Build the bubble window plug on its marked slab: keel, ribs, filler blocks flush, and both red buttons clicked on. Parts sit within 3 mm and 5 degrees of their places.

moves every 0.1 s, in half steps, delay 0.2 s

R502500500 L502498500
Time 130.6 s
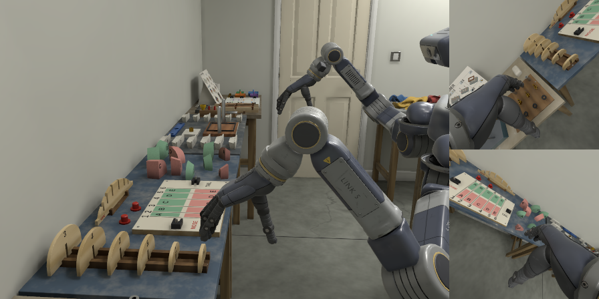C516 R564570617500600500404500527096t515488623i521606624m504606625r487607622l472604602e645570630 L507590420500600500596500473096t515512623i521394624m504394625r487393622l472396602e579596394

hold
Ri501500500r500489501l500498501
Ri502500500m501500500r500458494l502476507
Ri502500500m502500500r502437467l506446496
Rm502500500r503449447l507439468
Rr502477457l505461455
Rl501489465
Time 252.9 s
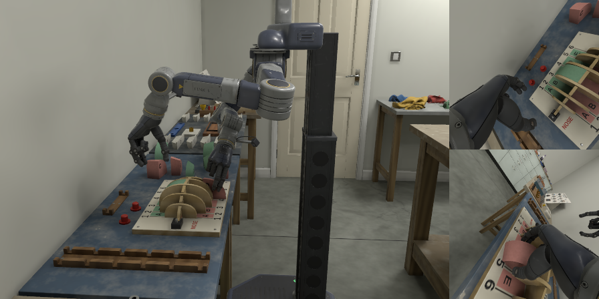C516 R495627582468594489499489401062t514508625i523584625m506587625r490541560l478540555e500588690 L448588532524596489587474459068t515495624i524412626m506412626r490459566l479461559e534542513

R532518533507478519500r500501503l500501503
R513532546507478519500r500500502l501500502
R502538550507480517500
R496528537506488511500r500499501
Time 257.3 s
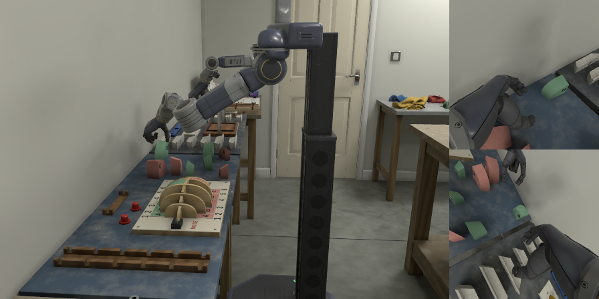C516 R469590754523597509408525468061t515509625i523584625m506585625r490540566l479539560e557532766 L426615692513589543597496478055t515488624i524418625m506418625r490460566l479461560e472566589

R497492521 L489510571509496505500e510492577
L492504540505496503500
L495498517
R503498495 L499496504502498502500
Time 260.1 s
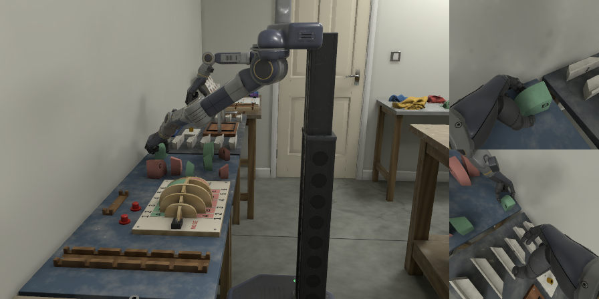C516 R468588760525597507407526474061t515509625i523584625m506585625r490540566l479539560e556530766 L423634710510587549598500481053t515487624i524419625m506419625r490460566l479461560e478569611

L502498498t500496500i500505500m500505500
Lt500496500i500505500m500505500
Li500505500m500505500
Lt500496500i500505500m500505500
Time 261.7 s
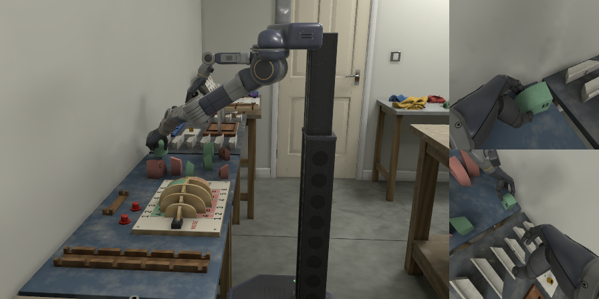C516 R468588760525597507407526474061t515509625i523584625m506585625r490540566l479539560e556530766 L423626710510587549598500481034t515479624i523430625m507430625r490460560l479460555e475566608

L502416498e482472489
L504424497e485472492
R502496498 L504442499m499506499r500499499l500499499
L502464498
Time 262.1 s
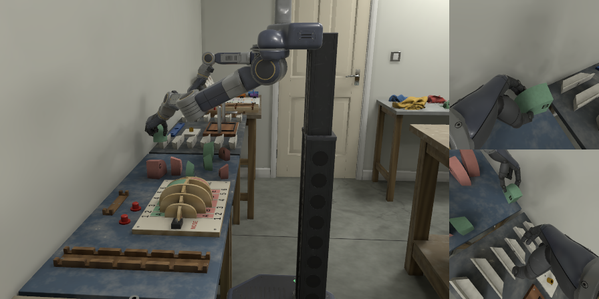C516 R468588760525597507407526474061t515509625i523584625m506585625r490540566l479539560e556530766 L423608710510587549598500481034t515479624i523430625m507430625r490459557l479460552e471560605

L502482498
Li500506499r500499499l500499499
hold
hold
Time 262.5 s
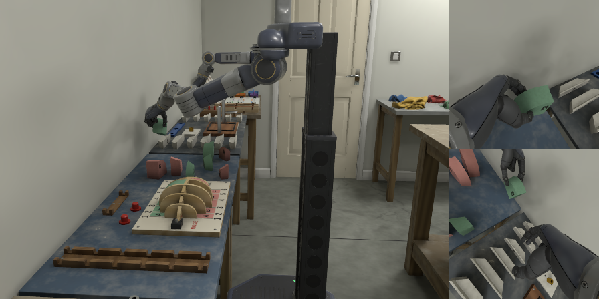C516 R468588760525597507407526474061t515509625i523584625m506585625r490540566l479539560e556530766 L423601710510587549598500481034t515479624i523430625m506430625r490458557l478459551e470558604

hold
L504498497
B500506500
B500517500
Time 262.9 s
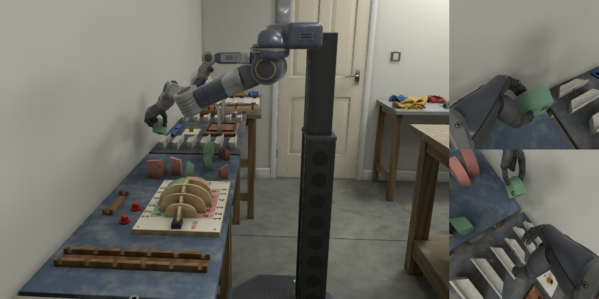C516 R467588760525597507407526474061t515509625i523584625m506585625r490540566l479539560e556530766 L423601710510587549598500481034t515479624i524430625m506430625r490457556l478458551e470558604

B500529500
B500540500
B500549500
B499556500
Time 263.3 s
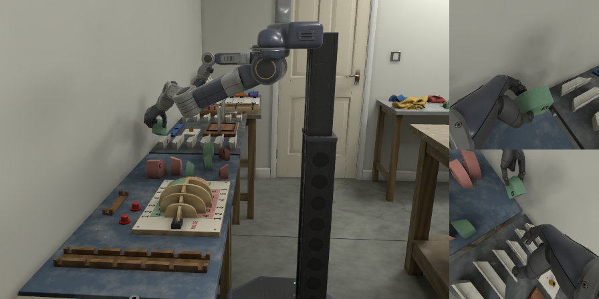C516 R467589753525597506407526474061t515509625i523584625m506585625r490540566l479539560e555530755 L422602702510587548598500481034t515479624i524430625m506430625r490457556l478458551e469558592

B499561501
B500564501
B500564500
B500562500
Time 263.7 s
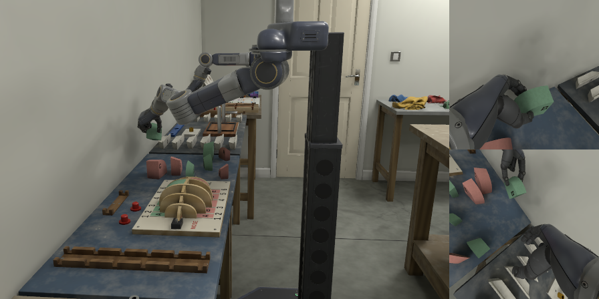C516 R464588722525597507407526474061t515509625i523584625m506585625r490540566l479539560e553530729 L420601672510587549598500481034t515479624i524430625m506430625r490457556l478458551e467558566

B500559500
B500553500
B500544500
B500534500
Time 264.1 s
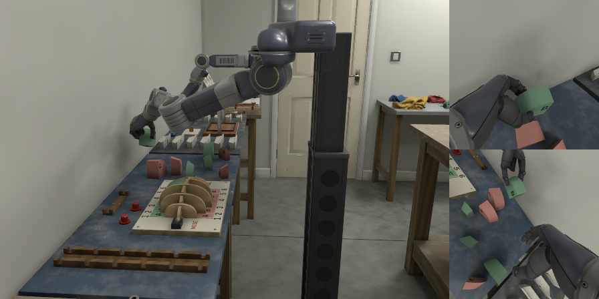C516 R462588699525597507407526474061t515509625i523584625m506585625r490540566l479539560e551530703 L418601648510587549598500481034t515479624i524430625m506430625r490457556l478458551e465558541

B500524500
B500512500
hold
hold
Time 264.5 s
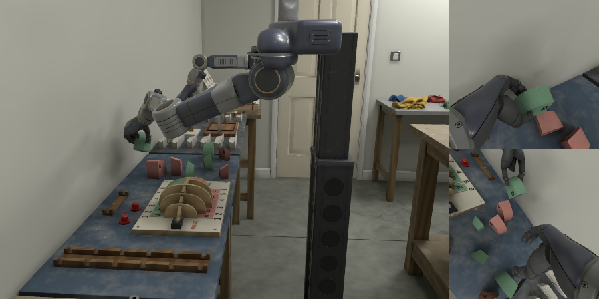C516 R461588685525597507407526474061t515509625i523584625m506585625r490540566l479539560e550530692 L417601634510587549598500481034t515479624i524430625m506430625r490457556l478458551e464558530

L506500489500508500500 B500500500
L510500464500518500500
L517502428500532500500
L524506407500546500500
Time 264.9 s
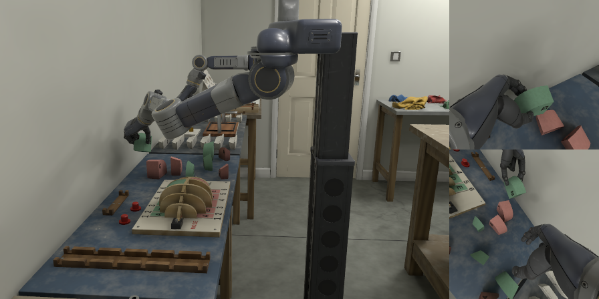C516 R462589687525597506407526474061t515509625i523584625m506585625r490540566l479539560e550530692 L418602633513587548597500475034t515479624i524430625m506430625r490457556l478458551e464559525

L528508396502556500500e507518402
L532508396500560498500
L534506393500562500500
L536506393502564500500
